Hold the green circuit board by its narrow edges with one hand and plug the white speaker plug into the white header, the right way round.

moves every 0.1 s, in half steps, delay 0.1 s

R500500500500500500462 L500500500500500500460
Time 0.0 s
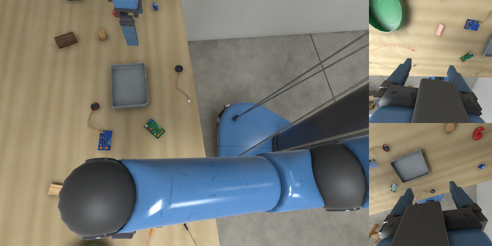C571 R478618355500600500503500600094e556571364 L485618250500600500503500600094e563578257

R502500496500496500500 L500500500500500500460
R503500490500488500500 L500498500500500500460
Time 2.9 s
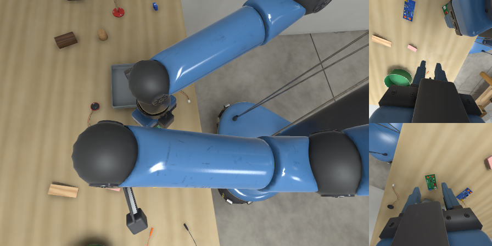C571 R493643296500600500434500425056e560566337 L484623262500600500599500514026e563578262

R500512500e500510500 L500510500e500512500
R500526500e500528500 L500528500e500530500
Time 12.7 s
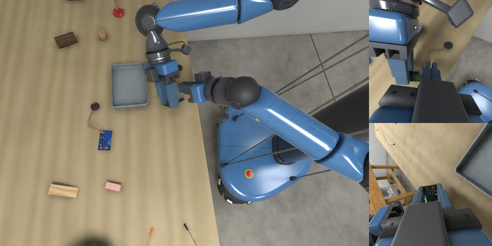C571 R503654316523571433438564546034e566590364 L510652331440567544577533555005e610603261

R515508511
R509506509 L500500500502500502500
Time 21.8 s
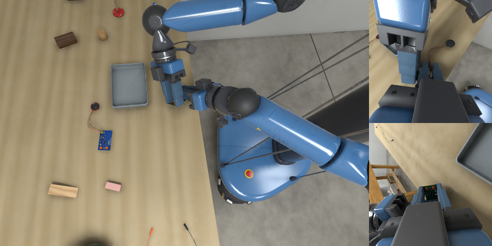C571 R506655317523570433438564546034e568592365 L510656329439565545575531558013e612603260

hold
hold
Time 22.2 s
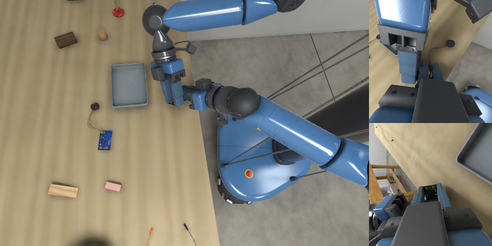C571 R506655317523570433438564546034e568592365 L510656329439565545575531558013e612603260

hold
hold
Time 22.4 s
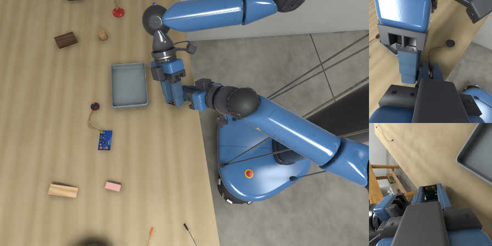C571 R506655317523570433438564546034e568592365 L510656329439565545576530558007e612603260

hold
hold
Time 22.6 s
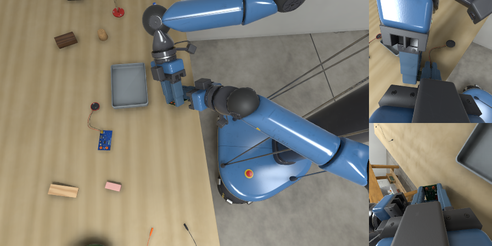C571 R506655317523570433438564546034e568592365 L510656329439565545576531558005e611603260

hold
L502500502
L502498504
hold
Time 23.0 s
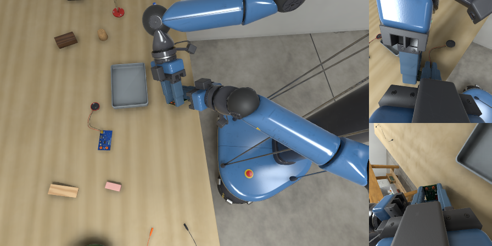C571 R506655317524570433438564546034e568592365 L510656329439566545576531558005e611603260

hold
hold
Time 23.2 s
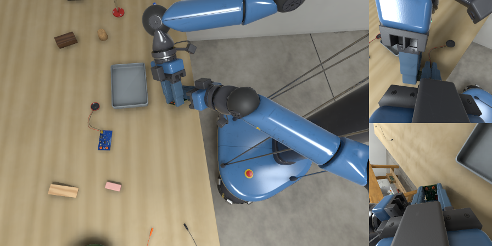C571 R506655318524571433438564546034e568592365 L510656329439566545576531558005e611603260

L502500500
hold
R500500498
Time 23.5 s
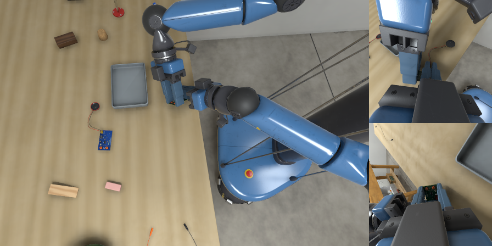C571 R506655318523571433438564546034e568592365 L510656329439565545576531558005e611603260

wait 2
L502500500500500500510
L502500500500500500508
hold
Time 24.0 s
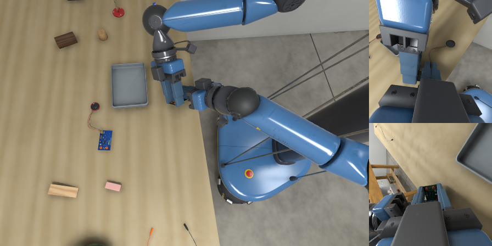C571 R506655318523571433438564546034e569592365 L510656329439565545575531558005e612603260

hold
hold
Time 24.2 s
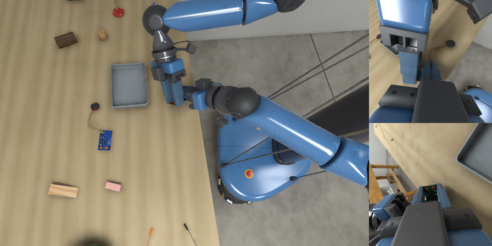C571 R506655317523570433438564546034e569592365 L510656329439565545575531558013e612603260

hold
hold
L502496498
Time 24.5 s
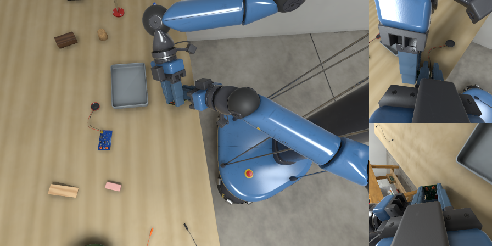C571 R506655317523570433438564546034e569592365 L510656329439565545576531558013e612603260

L508488497
L512480495
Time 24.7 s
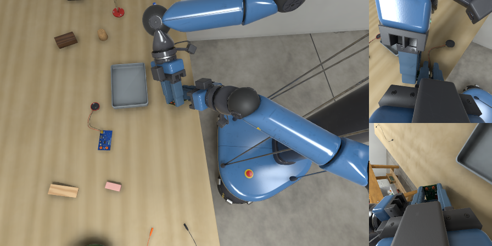C571 R506655317523570433438564546034e569592365 L510655329439565545576531558013e613603260

L519472489
L527464482
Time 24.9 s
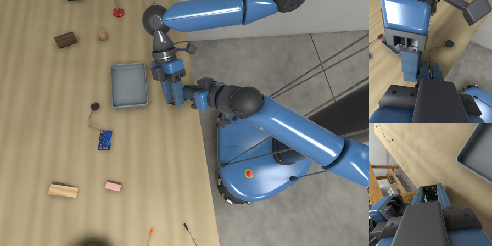C571 R506655317523570433438564546034e569592365 L512653328439565545576531558013e615603258

L532460472
R500496500502500500500 L537462457
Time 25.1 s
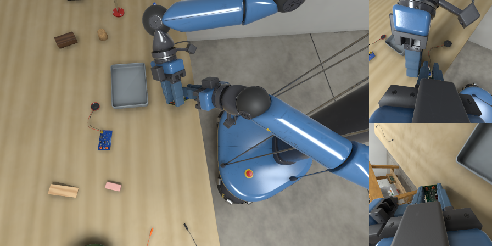C571 R506655317523570433438564546034e569592365 L515648326439565545576531558013e619602255

R500496500510502503500 L540466443
R500498500521502508500 L541468437
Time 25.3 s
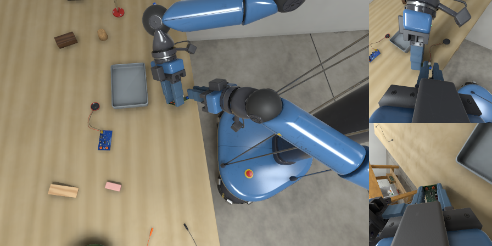C571 R505655318523572434438563547034e570592365 L520644320439566545576531558013e626601252

R500502500533504511500 L534474444
R500508502545508513500 L525484462
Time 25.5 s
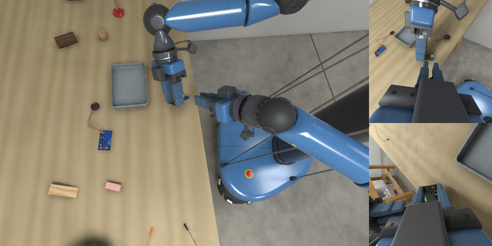C571 R505655318520579442437556554034e573594363 L524641313439566545576531558013e632599250

R498514504551508514500 L513492481
R498516506553508514500 L503498492
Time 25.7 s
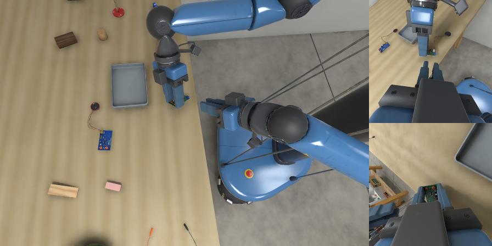C571 R506656318513589457436541565034e575595360 L527639310439565545576531558013e635598250

R495514508551508514500
R495514508547506512500
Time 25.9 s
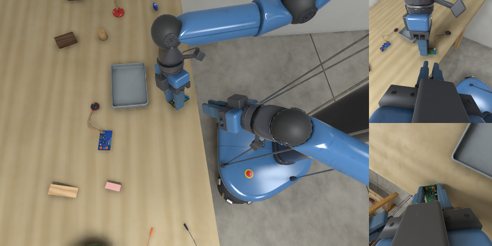C571 R505658319507597475436523573034e577595357 L527639309439565545576531558013e635598250

R498512506537506509500
R500510504524504506500
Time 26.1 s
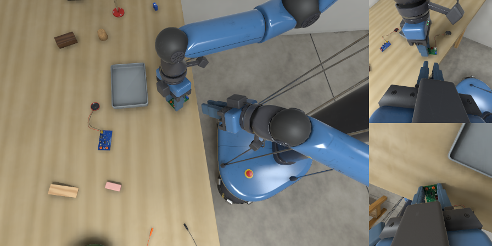C571 R505659319503600492437508578034e577594354 L527639309439565545576531558013e635598250

R500508502512500503500
R500506500
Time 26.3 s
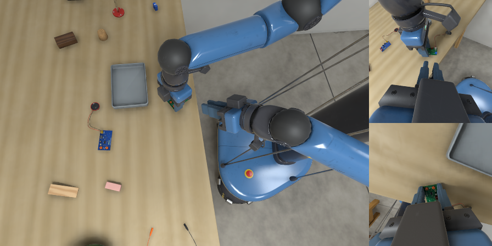C571 R505660320501600499438501579034e576594353 L527639309439565545576531558013e635598250

R502506500500500500500
hold
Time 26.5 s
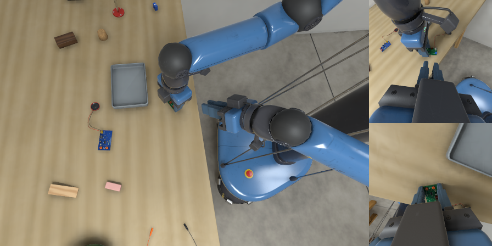C571 R505661320501600500438500578034e576594353 L527639309439565545576531558013e635598250

hold
R502502500500500500516 L500500500500500500517
